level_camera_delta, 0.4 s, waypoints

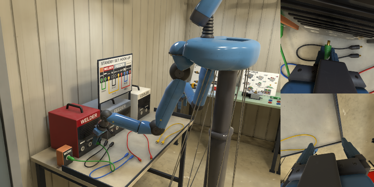R 397 733 2067, 0 100 0, 60 0 80, 94. L -272 775 1445, -35 92 21, 51 0 86, 20. Base. Camera 1713, 1 29 96, 100 -3 0

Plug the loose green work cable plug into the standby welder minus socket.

R500500500 L469518463497500496480 B500500500
